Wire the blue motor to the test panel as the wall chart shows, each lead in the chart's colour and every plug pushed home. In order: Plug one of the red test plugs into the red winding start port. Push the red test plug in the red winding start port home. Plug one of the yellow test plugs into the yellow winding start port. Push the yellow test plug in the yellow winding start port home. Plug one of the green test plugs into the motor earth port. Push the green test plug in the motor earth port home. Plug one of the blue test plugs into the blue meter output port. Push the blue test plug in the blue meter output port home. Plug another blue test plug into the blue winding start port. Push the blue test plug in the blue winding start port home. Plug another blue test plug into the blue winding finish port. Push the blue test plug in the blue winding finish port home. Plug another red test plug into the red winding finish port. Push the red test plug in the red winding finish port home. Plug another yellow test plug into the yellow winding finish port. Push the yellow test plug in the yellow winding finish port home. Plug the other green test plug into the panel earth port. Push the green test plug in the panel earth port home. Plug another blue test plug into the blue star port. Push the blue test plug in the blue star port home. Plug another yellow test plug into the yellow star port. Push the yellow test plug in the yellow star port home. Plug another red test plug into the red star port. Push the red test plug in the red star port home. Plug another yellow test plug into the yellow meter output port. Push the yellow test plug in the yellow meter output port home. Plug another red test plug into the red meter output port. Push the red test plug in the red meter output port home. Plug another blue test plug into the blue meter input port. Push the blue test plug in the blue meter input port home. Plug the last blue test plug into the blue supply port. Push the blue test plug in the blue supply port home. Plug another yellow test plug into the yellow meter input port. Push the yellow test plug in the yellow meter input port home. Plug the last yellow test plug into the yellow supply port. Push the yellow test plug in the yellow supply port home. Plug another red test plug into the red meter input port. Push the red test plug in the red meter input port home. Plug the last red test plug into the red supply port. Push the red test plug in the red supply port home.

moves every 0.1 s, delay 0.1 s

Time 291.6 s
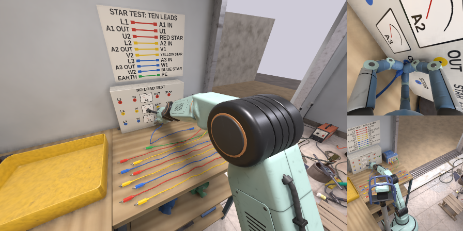C532 R478599407463556574562456565005t500487633i503502628m487508633e533532287 E476530

R501501495497501499500i509505503m495503500
R503502492493503498500t500497500i509505504m498501500
R505502491491504497500t500500499m501499499
R505503492492504497500i504503502
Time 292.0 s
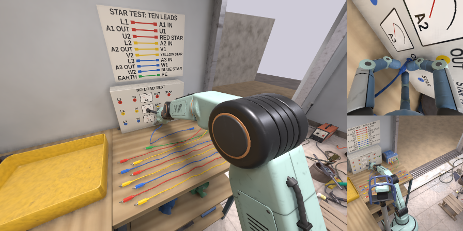C532 R479600405466561571563459566019t500481633i512507631m483510633e533531285 E476530

R503502495495503498500
Ri502501501
R500500500
hold
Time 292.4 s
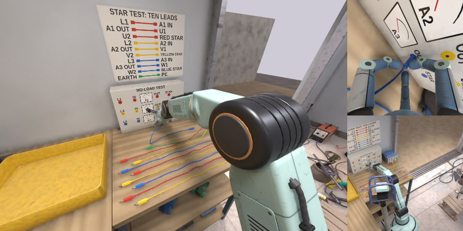C532 R480601403469566568565462566019t500482632i515509633m485509632e533531285 E476530

Rt500503500i497498500m503498500
Rt500505500i496498500m504498500
Ri496498500m504498500
Rt500504500i496498500m504498500
Rt500504500i496498500m504498500
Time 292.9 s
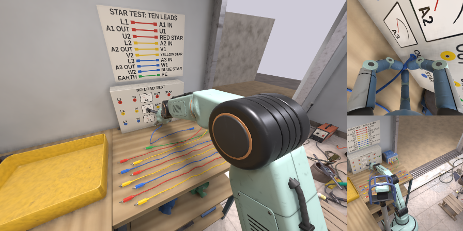C532 R480601403469566568565462566011t500487632i512507633m488507632e533531285 E476530

Rt500504500i496497500m504497500
Rt500504501i500500499m504497500
Rt500501500i498499499m501499499
Rt500504497i494497496m506497496
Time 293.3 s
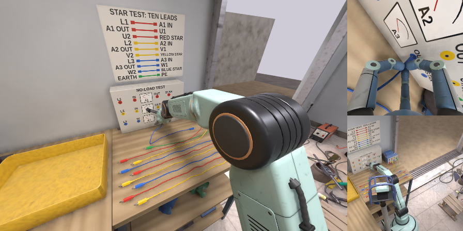C532 R480601403469566568565462566005t500490633i509505633m491506634e533531285 E476530

R499501503m506496496
R498500504
R497500507
R496501509
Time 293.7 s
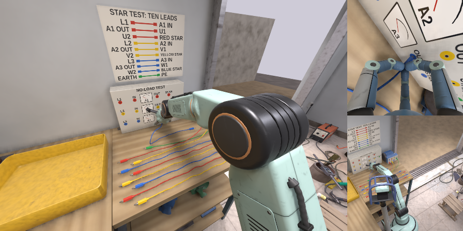C532 R480601403470566568564462566004t500489633i508504631m490505633e532531285 E476530

R495501511i496498498
R494501512
hold
hold
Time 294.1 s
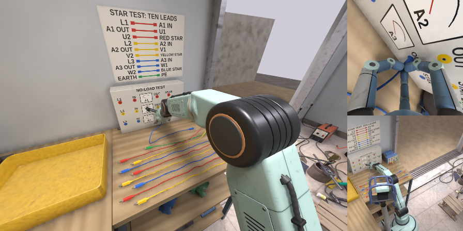C532 R479600405470567568564462566004t500488632i506503630m489504632e531532287 E476530

hold
R497502506t500503499i498499500m504499498
R497502505t500501500i499500500m501500500
R498503502t500498500i502501500m499501500
R500503500t500496500i504502500m497502500
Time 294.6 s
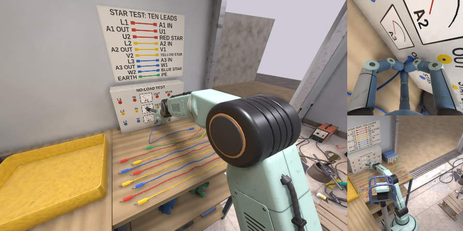C532 R479600405469566568564462566004t500488632i505503630m489504632e532532287 E476530

R501502497t500493500i508504501m495503500
R502500494t500496500i509505502m495504500
R504497492i508504502
R505494490i504502502m499502501
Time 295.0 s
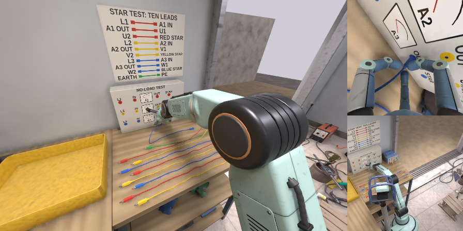C532 R480600403469566568564462566017t500483632i513508631m485508632e532531285 E476530

R509490490499504500500
R513488490498510500500i500500501
R518489492497518499500
R523492496497524499500
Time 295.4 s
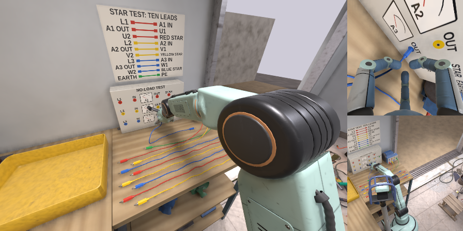C532 R485596398476568570571463560020t500483632i516509633m484509633e534528280 E476530

R528494499497529499500
R530497500497531499500
R530500499497532500500
R531503499497532500500
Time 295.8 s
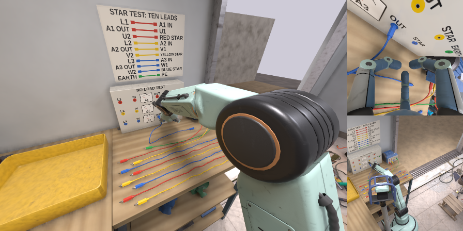C532 R498594398507571570590465527019t500483632i516509633m484509633e533527279 E476530

R531507499497531500500
R531509499497532501500
R530511498496532501500
R529512498496531502500
